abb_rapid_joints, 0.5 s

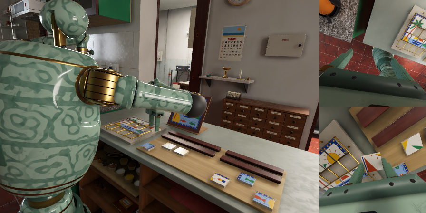R joints 85 43 -79 113 -139 117 57, 462 -181 67, -1 0 -100, -48 -88 1, 51. L joints 147 64 -108 117 163 -128 98, 400 304 294, 0 0 -100, 0 -100 0, 110. Torso joints 255. Base. Camera -278 -662 413, 82 50 -26, 53 -84 6
T_ROB_R: MoveAbsJ [85.2,43.4,-78.6,113.0,-139.5,116.8,57.2], vmax, fine, tool0;
T_ROB_R: g_MoveTo 51.1;
T_ROB_L: MoveAbsJ [147.0,63.9,-108.3,116.8,163.3,-127.7,98.2], vmax, fine, tool0;
T_ROB_L: g_MoveTo 110.0;
Set_torso [255.0];
Set_base [0.0,0.0,0.0];

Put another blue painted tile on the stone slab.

T_ROB_R: MoveAbsJ [89.5,20.3,-83.6,92.6,-138.3,113.2,43.7], vmax, fine, tool0;
T_ROB_R: g_MoveTo 45.2;
T_ROB_L: MoveAbsJ [147.0,63.9,-108.2,116.9,163.4,-127.6,98.3], vmax, fine, tool0;
